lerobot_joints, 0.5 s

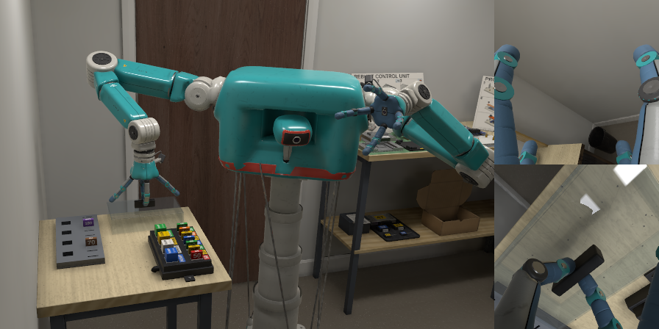R joints 4 102 -29 143 77 -65 26, 229 -401 70, -1 0 -100, 89 46 -1, 9, tips 0 -11 123, 96 0 108, 0 11 124, -95 0 110. L joints 40 58 -7 139 -131 60 -55, 461 188 420, 82 -57 -11, -57 -82 -5, 126, tips 0 73 123, 73 0 123, 0 -73 123, -73 0 123. Torso joints 490. Base. Camera 1643 71 705, -94 -11 -33, -14 99 5
{"right_j1.pos": 4.1, "right_j2.pos": 102.3, "right_j3.pos": -28.9, "right_j4.pos": 142.6, "right_j5.pos": 77.0, "right_j6.pos": -65.0, "right_j7.pos": 25.6, "right_grip.pos": 7, "right_thumb_x.pos": 0.0, "right_thumb_y.pos": -11.1, "right_thumb_z.pos": 123.4, "right_index_x.pos": 96.4, "right_index_y.pos": 0.0, "right_index_z.pos": 108.3, "right_middle_x.pos": 0.0, "right_middle_y.pos": 11.3, "right_middle_z.pos": 123.5, "right_ring_x.pos": -94.9, "right_ring_y.pos": 0.0, "right_ring_z.pos": 109.8, "left_j1.pos": 39.8, "left_j2.pos": 57.7, "left_j3.pos": -6.8, "left_j4.pos": 139.3, "left_j5.pos": -131.1, "left_j6.pos": 59.6, "left_j7.pos": -54.7, "left_grip.pos": 100, "left_thumb_x.pos": 0.0, "left_thumb_y.pos": 72.7, "left_thumb_z.pos": 123.1, "left_index_x.pos": 72.8, "left_index_y.pos": 0.0, "left_index_z.pos": 123.1, "left_middle_x.pos": 0.0, "left_middle_y.pos": -72.8, "left_middle_z.pos": 123.1, "left_ring_x.pos": -72.8, "left_ring_y.pos": 0.0, "left_ring_z.pos": 123.1, "t1.pos": 490.1, "forward.pos": 0.0, "left.pos": 0.0, "turn_left.pos": 0.0}

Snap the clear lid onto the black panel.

{"right_j1.pos": 4.4, "right_j2.pos": 104.4, "right_j3.pos": -28.0, "right_j4.pos": 143.2, "right_j5.pos": 79.2, "right_j6.pos": -64.3, "right_j7.pos": 25.3, "right_grip.pos": 0, "right_thumb_x.pos": 0.0, "right_thumb_y.pos": 13.9, "right_thumb_z.pos": 106.0, "right_index_x.pos": 87.2, "right_index_y.pos": 0.0, "right_index_z.pos": 115.7, "right_middle_x.pos": 0.0, "right_middle_y.pos": -19.4, "right_middle_z.pos": 97.7, "right_ring_x.pos": -86.7, "right_ring_y.pos": 0.0, "right_ring_z.pos": 115.9, "left_j1.pos": 39.8, "left_j2.pos": 57.7, "left_j3.pos": -6.8, "left_j4.pos": 139.4, "left_j5.pos": -131.1, "left_j6.pos": 59.6, "left_j7.pos": -54.7, "left_grip.pos": 100, "left_thumb_x.pos": 0.0, "left_thumb_y.pos": 72.7, "left_thumb_z.pos": 123.1, "left_index_x.pos": 72.8, "left_index_y.pos": 0.0, "left_index_z.pos": 123.1, "left_middle_x.pos": 0.0, "left_middle_y.pos": -72.8, "left_middle_z.pos": 123.1, "left_ring_x.pos": -72.8, "left_ring_y.pos": 0.0, "left_ring_z.pos": 123.1, "t1.pos": 490.1, "forward.pos": 0.0, "left.pos": 0.0, "turn_left.pos": 0.0}
